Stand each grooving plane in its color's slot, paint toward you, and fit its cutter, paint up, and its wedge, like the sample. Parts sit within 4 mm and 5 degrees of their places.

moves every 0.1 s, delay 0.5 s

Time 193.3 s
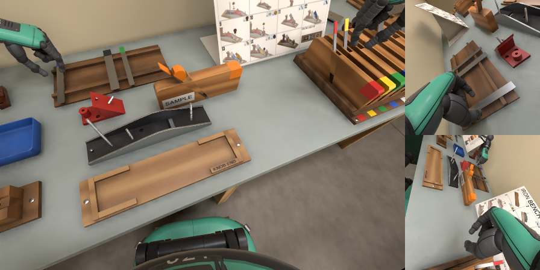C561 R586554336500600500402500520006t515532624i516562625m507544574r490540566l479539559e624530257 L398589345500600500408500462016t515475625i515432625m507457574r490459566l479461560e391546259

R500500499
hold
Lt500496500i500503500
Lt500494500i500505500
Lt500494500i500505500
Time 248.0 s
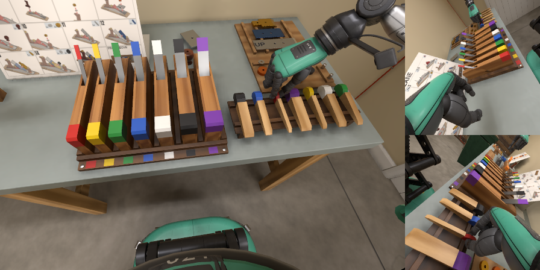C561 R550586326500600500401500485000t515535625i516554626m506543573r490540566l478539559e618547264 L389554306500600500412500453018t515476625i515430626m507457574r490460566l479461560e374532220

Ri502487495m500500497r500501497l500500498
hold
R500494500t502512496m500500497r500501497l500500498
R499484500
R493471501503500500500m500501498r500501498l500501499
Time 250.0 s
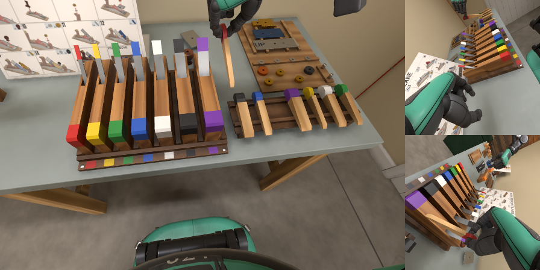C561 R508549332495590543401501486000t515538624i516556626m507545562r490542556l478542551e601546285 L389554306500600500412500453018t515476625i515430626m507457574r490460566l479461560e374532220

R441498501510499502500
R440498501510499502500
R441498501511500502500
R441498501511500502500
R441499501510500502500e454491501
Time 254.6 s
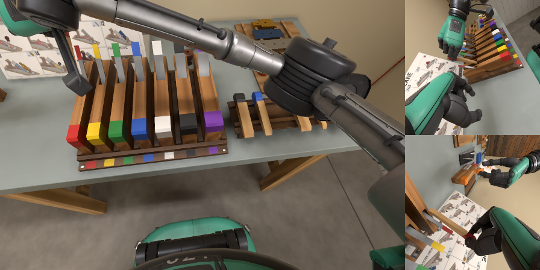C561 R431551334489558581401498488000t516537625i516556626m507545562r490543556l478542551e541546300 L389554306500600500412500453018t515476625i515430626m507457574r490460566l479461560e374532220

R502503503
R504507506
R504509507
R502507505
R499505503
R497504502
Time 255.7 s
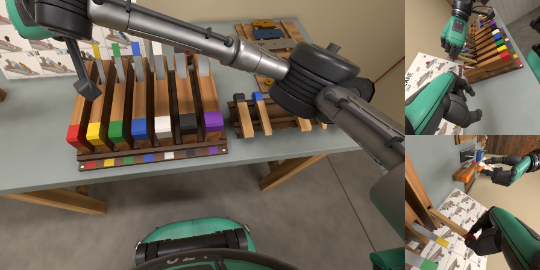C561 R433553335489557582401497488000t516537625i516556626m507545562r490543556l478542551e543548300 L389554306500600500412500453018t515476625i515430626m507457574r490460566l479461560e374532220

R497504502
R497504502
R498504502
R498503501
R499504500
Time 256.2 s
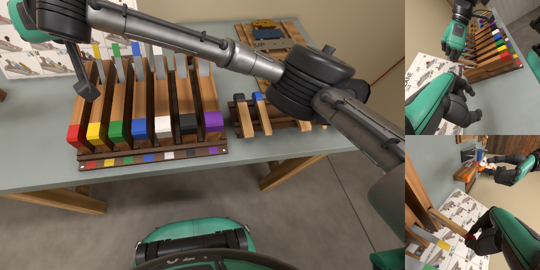C561 R432555336489557582401497488000t516537625i516556626m507545562r490543556l478542551e542548299 L389554306500600500412500453018t515476625i515430626m507457574r490460566l479461560e374532220

R501504498e503499501
R503505497
R504507494
R504508493
R502506495
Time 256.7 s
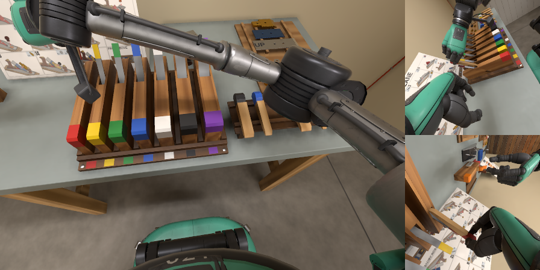C561 R430557337489557582401497488000t515537624i516556626m507545562r490543556l478542551e541549299 L389554306500600500412500453018t515476625i515430626m507457574r490460566l479461560e374532220

hold
hold
hold
R500495502
R499490506
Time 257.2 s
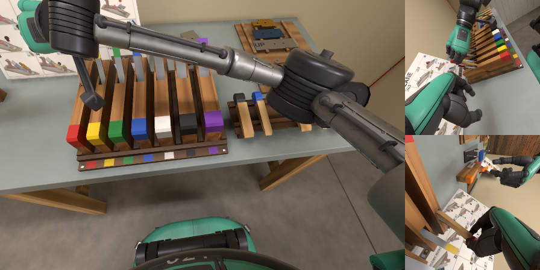C561 R432560336489557582401497488000t514537624i516556626m507545562r490543556l478542551e543550299 L389554306500600500412500453018t515476625i515430626m507457574r490460566l479461560e374532220

R499486509501500500500
R499486507
R501487501503499499500
R502488493504498498500
R503489489505497498500
R503491488504497498500
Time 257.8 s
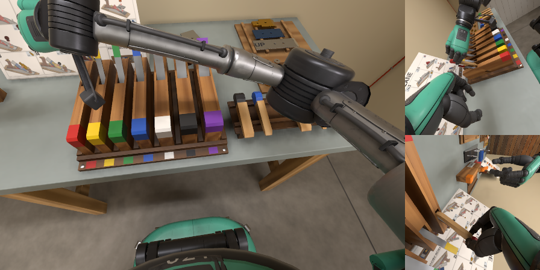C561 R432559337489557582401497488000t515537624i516556626m507545562r490543556l478542551e543549299 L389554306500600500412500453018t515476625i515430626m507457574r490460566l479461560e374532220

R503492488504497498500t503512496
R502492489504498498500
R502495493
hold
R500499500
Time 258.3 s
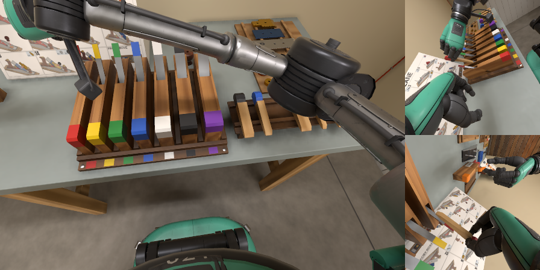C561 R432553336488553584401500486000t515537624i516556626m507545562r490543556l478542551e543546300 L389554306500600500412500453018t515476625i515430626m507457574r490460566l479461560e374532220

hold
hold
hold
R511499498497500500500
R524498497494500499500
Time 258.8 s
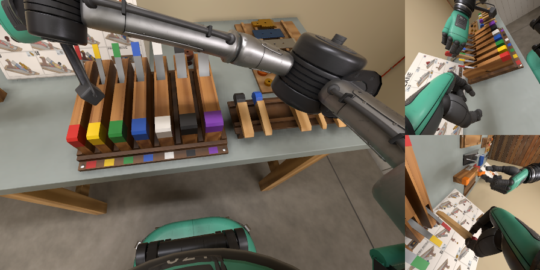C561 R433550332487549586401503483000t515537624i516556626m507545562r490543556l478542551e544545301 L389554306500600500412500453018t515476625i515430626m507457574r490460566l479461560e374532220

R540498497490500499500
R550497497487500498500
R555498496486501498500
R556497495485501498500
R557498495485501497500e546497494
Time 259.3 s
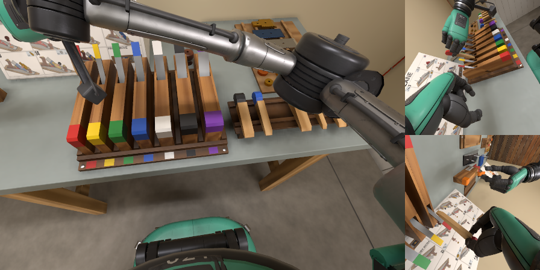C561 R436549332487551585401502483000t515537624i516556626m507545562r490543556l478542551e545545301 L389554306500600500412500453018t515476625i515430626m507457574r490460566l479461560e374532220

R557497496484501497500e546495492
R557498496484501498500
R557498496484501498500
R557498496485501497500
R557497496484501497500
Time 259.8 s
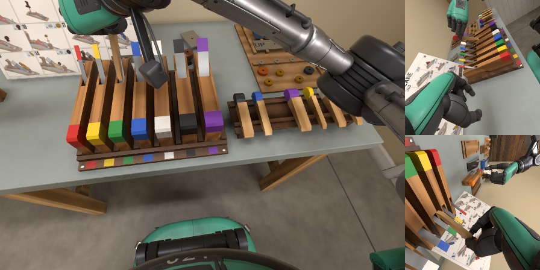C561 R461549329488568572402501483000t515537624i516556626m507545562r490543556l478542551e564546301 L389554306500600500412500453018t515476625i515430626m507457574r490460566l479461560e374532220

R557498496484501497500
R558498496484501498500
R558498497485501498500
R557498497484500498500
R557498496484500497500
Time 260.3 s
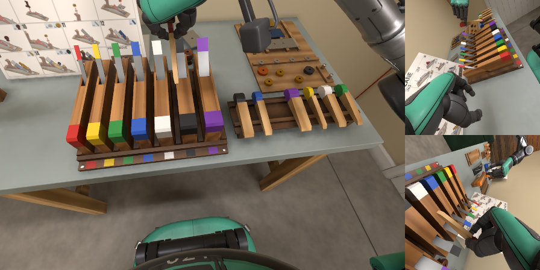C561 R489548327492585553401501483000t515537624i516556626m507545562r490543556l478542551e587545295 L389554306500600500412500453018t515476625i515430626m507457574r490460566l479461560e374532220

R557499496484501497500
R557499496485501497500
R556500497485501498500
R553507497486500498500
R545515497487500498500e515491480
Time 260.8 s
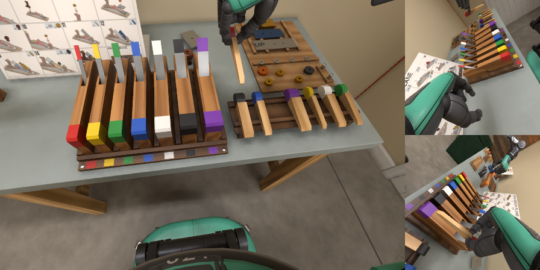C561 R518548324495596529401500484000t516537624i516556626m507545562r490543556l478542551e605543283 L389554306500600500412500453018t515476625i515430626m507457574r490460566l479461560e373532220

R528522498492500498500e511495484
R512523500
R502516500499500499500
R500506500
hold
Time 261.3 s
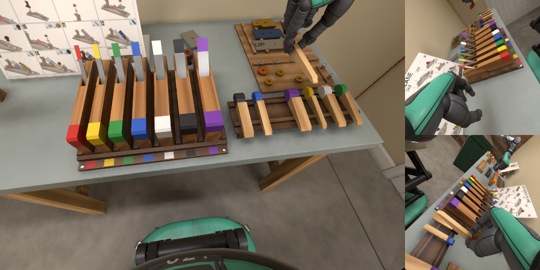C561 R545550322499600505401499485000t516537624i516556626m507545562r490543556l478542551e616539271 L389554306500600500412500453018t515476625i515430626m507457574r490460566l479461560e373532220

hold
R500510500
R500522500
R500535500
R501540500
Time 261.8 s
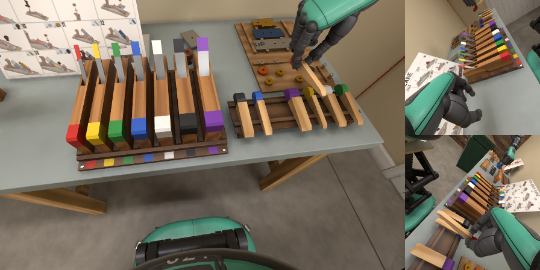C561 R550557321500600500401500485000t516537624i516556626m507545562r490543556l478542551e619538266 L389554306500600500412500453018t515476625i515430626m507457574r490460566l479461560e374532220

R501537499
R500528499
R500515500
hold
R500500500
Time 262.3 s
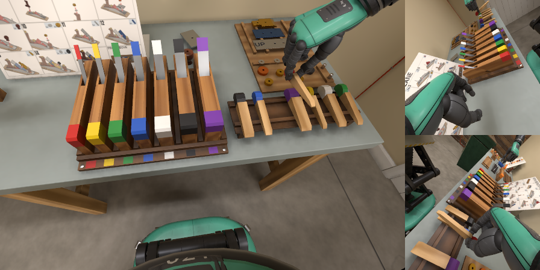C561 R550567322500600500401500485000t516537624i516556626m507545562r490543556l478542551e620539264 L389554306500600500412500453018t515476625i515430626m507457574r490460566l479461560e374532220

hold
hold
R500505501
R499509502
R499508502
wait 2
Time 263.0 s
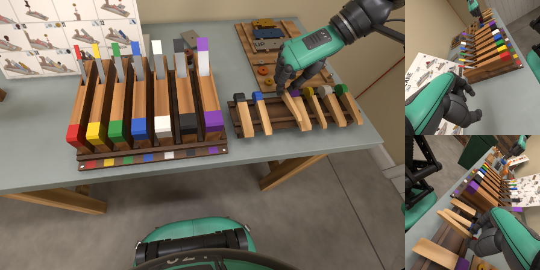C561 R550577321500600500401500485000t516537624i516556626m507545562r490543556l478542551e621541261 L389554306500600500412500453018t515476625i515430626m507457574r490460566l479461560e374532220

hold
R501505499
R501512500
R501515500
R501514500t502509498i501490497
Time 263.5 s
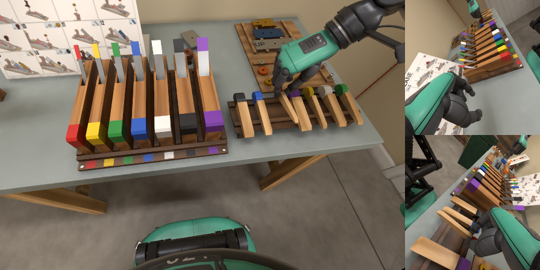C561 R550580322500600500401500485000t516537624i516556626m507545562r490543556l478542551e620542262 L389554306500600500412500453018t515476625i515430626m507457574r490460566l479461560e374532220

R501508500t501503499i501497499
Rt500499500i500501500
R500500500i500501500
Rt500499500i500502500
Rt500498500i500502500
Rt500497500i499503500
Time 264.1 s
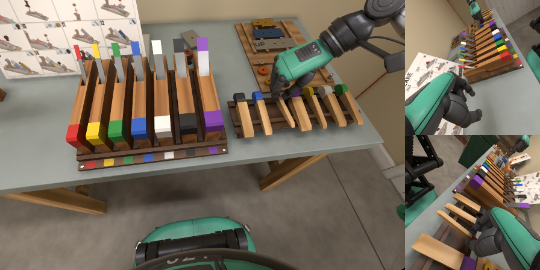C561 R550585322500600500401500485000t516537624i516556626m507545562r490543556l478542551e621543261 L389554306500600500412500453018t515476625i515430626m507457574r490460566l479461560e373532220

Rt500498500m500500502r500499501l500499501
Rm500497504r500500503
Rm500499505r500499504l501498505
R500498500m500499508r501497504l501499503
R500488500r500498504l501499505
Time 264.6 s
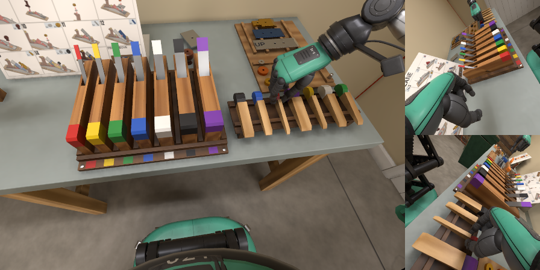C561 R551586322500600500401500485002t515535624i516558626m507545562r490543556l478542551e621543261 L389554306500600500412500453018t515476625i515430626m507457574r490460566l479461560e374532220

R500478500m499500505r500499504l500499504
R500473499r500500502l500499504
R500475499m500500502r500500502
R500484500r500500502
R500493500
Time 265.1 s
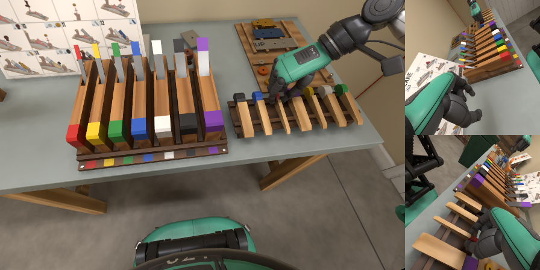C561 R551586322500600500401500485004t515533624i515561626m507544568r490541560l478540555e621543261 L389554306500600500412500453018t515476625i515430626m507457574r490460566l479461560e374532220

hold
hold
R499503504t500499500i500501499
R498506508t500498500i500502499
R497507510i500502500
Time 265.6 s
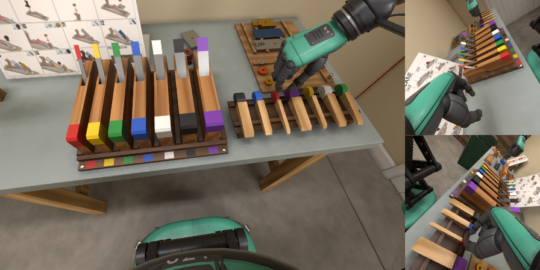C561 R551575322500600500401500485004t515533624i515561626m506543574r490540565l478539559e621541262 L389554306500600500412500453018t515476625i515430626m507457574r490460566l479461560e374532220

R498506510
R498503506
hold
hold
hold
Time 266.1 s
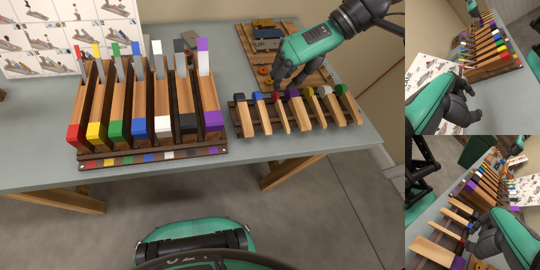C561 R550576324500600500401500485006t515531624i516562625m506543574r490540566l478539559e620543264 L389554306500600500412500453018t515476625i515430626m507457574r490460566l479461560e374532220

R502509498
R503517498e504498494
R502521498
R501518499
R500512499
hold
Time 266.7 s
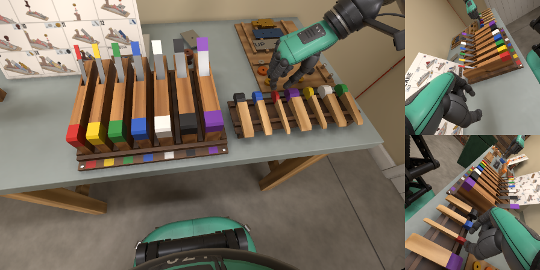C561 R549577326500600500401500485007t515531624i515563626m506543574r490540566l478539559e618544266 L389554306500600500412500453018t515476625i515430626m507457574r490460566l479461560e374532220

hold
Rt500503500i500497500
Rt500505500i501494500
Rt500505500
Rt500504500i501494500
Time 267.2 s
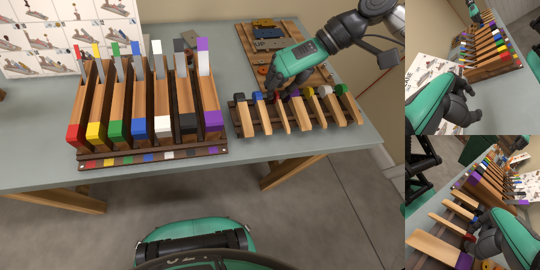C561 R550586325500600500401500485007t515531624i515563626m506543574r490540566l478539559e619545264 L389554306500600500412500453018t515476625i515430626m507457574r490460566l479461560e374532220

Rt499504500i500494500
Rt500502499i500497499
Rt501507497i501492496m500500498r500500499l501500499
Rt501512496i502488495m500500497r500500497l501501497
Rt501513496i502489495m500500497
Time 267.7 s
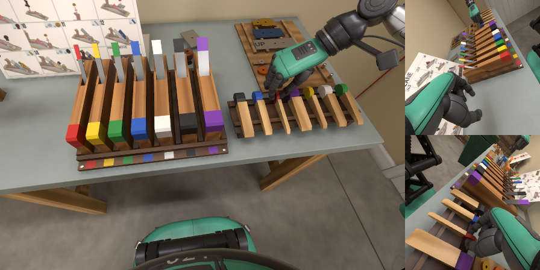C561 R550586325500600500401500485000t515535624i516558626m506543574r490540566l478539559e619545263 L389554306500600500412500453018t515476625i515430626m507457574r490460566l479461560e374532220

Rt501514496i502488495m500500497r500500497l501500497
Rm500500497r500500497l500500498
Rt502512496m500500497l500500498
Rm500500497r500500497l500500498
hold
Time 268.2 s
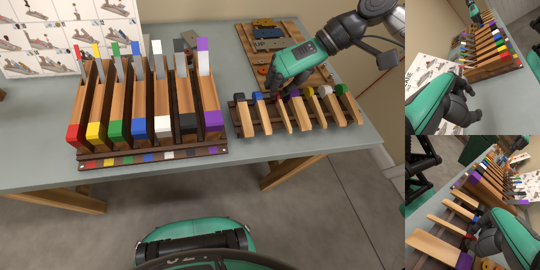C561 R550586325500600500401500485000t515536624i516555626m506543572r490540564l479540557e619545263 L389554306500600500412500453018t515476625i515430626m507457574r490460566l479461560e374532220

R500494500m500500497r500501497l500501498
R499484500
R493471501503500501500m500500497l500501498
R484460503508500501500
R475453505512500501500m500501498r500501499l500501499
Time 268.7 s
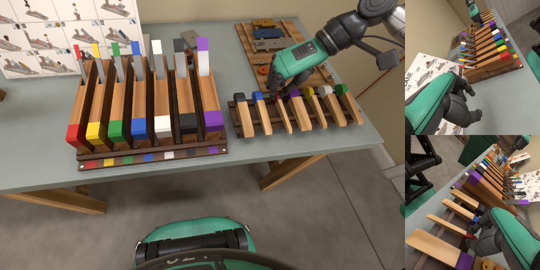C561 R550586325500600500401500485000t515537624i516556626m507544567r490540559l479540554e619545263 L389554306500600500412500453018t515476625i515430626m507457574r490460566l479461560e374532220

R470451506514500502500
R466453507515500503500
R461457506515500503500r499502499e486498522
R454466505515500502500e481499526
R448476504513500502500
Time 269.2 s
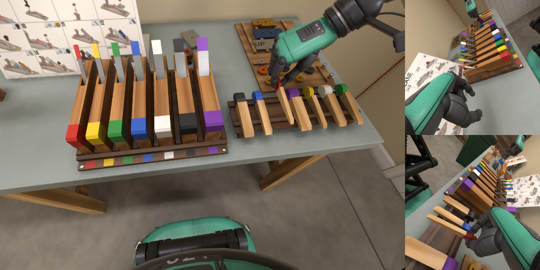C561 R546573327499600507401500485000t515537624i516556626m507544564r490541557l478541551e618543265 L389554306500600500412500453018t515476625i515430626m507457574r490460566l479461560e373532220

R444485503512500502500
R441492502511500502500
R440496501511500502500
R440497501510500502500
R441497501510500502500
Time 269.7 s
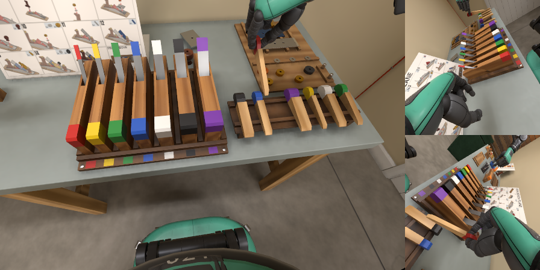C561 R526552331496595532401501485000t515537624i516556626m507545563r490543556l478542551e612543275 L389554306500600500412500453018t515476625i515430626m507457574r490460566l479461560e373532220

R441497501510500502500
R440498501511500502500
R440498501511500502500
R440498501511500502500e455494515
R441498502510500502500
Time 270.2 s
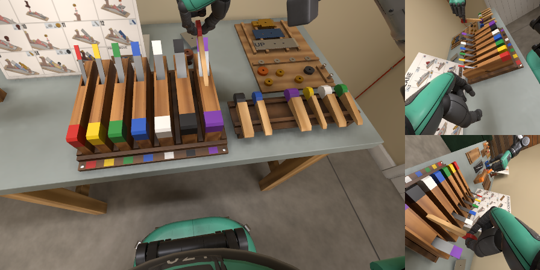C561 R496548332493587548401500485000t515537624i516556626m507545563r490543556l478542551e594545291 L389554306500600500412500453018t515476625i515430626m507457574r490460566l479461560e374532220

R441498502510500502500
R440498502511500502500
R441499502511500502500
R442501502510500502500
R454508501508500502500
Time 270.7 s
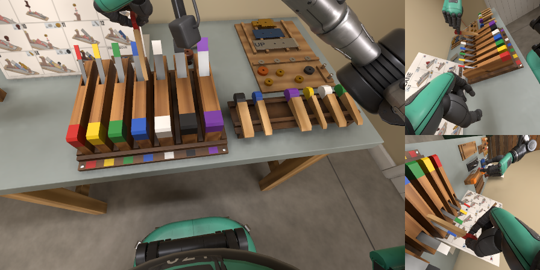C561 R466546333491577563401500486000t515537624i516556626m507545563r490543556l478542551e571544300 L389554306500600500412500453018t515476625i515430626m507457574r490460566l479461560e374531220

R474517501505500501500
R491519501
R499512501
hold
R501501500
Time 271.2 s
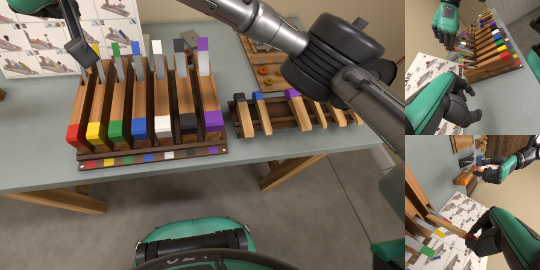C561 R436545334490566575401500486000t515537624i516556626m507545563r490543556l478542551e546540302 L389554306500600500412500453018t515476625i515430626m507457574r490460566l479461560e374532220

hold
R500501501
R497504501
R495508501
R495508501
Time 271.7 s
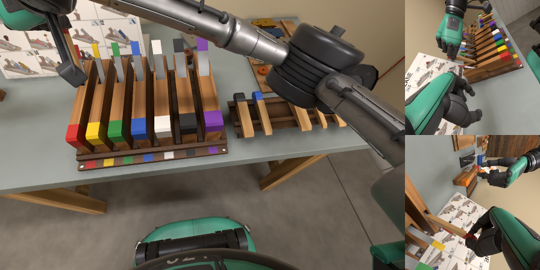C561 R432551334489563577401500486000t515537624i516556626m507545563r490543556l478542551e541542301 L389554306500600500412500453018t515476625i515430626m507457574r490460566l479461560e373532220

R496506503
R497505503
R497504503
R497504503
R498504503
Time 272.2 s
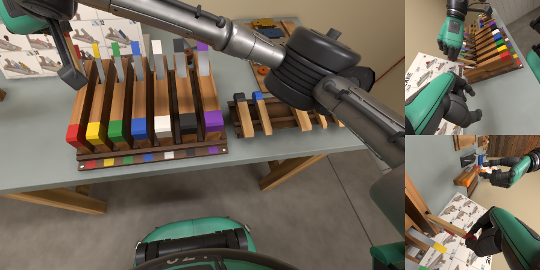C561 R430553334489563577401500486000t515537624i516556626m507545563r490543556l478542551e540543300 L389554306500600500412500453018t515476625i515430626m507457574r490460566l479461560e374532220

R498504501
R499504499
R501505497
R502506495
R503507493
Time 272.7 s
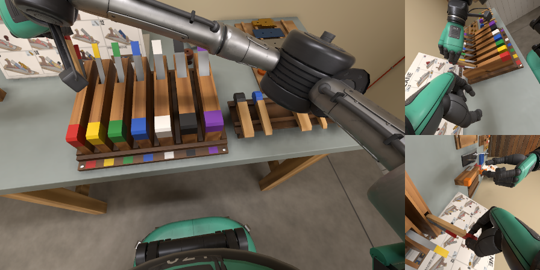C561 R429555336489564576401500486000t515537624i516556626m507545563r490543556l478542551e539544300 L389554306500600500412500453018t515476625i515430626m507457574r490460566l479461560e374532220

R503508493
hold
hold
R500500500
hold
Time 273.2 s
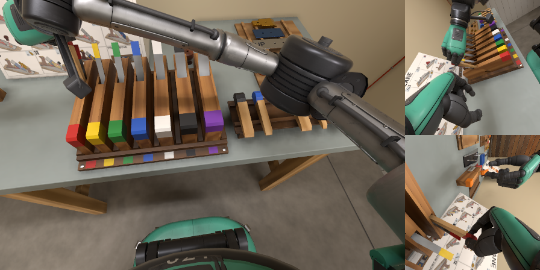C561 R429558335489563576401500486000t515537624i516556626m507545563r490543556l478542551e539546300 L389554306500600500412500453018t515476625i515430626m507457574r490460566l479461560e374532220

hold
R502503498500500501500t503518493i504479491m500500501r500500501
R503507496499500501500t504526489i506472486
R504511493498501501500
R503513490m500500499
R503516487499500501500t504526488r500500499e506508498
R503516485
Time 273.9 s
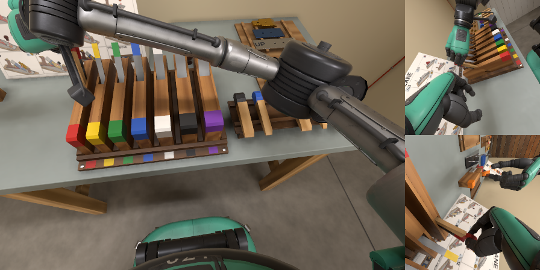C561 R429560333489563577401500486000t515537624i516556626m507545563r490543556l478542551e540547299 L389554306500600500412500453018t515476625i515430626m507457574r490460566l479461560e374532220

R502514488
R501511490
R501509491
R501507492
R500504494
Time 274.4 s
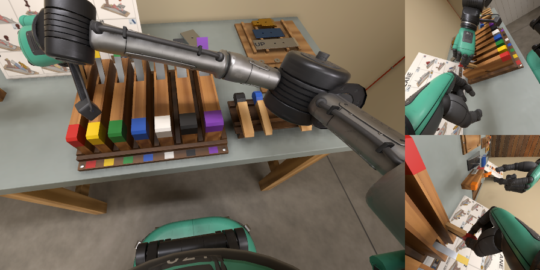C561 R431566329489565575401498487000t515538624i516555626m507545563r490543556l478542551e542551298 L389554306500600500412500453018t515476625i515430626m507457574r490460566l479461560e374532220

hold
hold
R500500498
R499500499
R499500501
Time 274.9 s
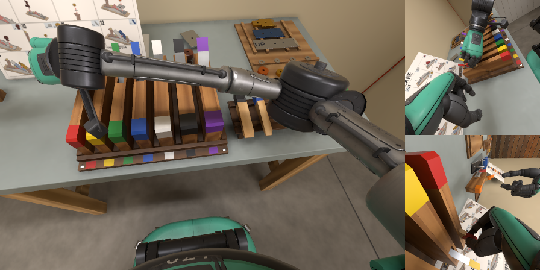C561 R432572326488565575401497487000t515538624i516555626m507545563r490543556l478542551e544554297 L389554306500600500412500453018t515476625i515430626m507457574r490460566l479461560e374532220

R499499502
hold
hold
hold
hold
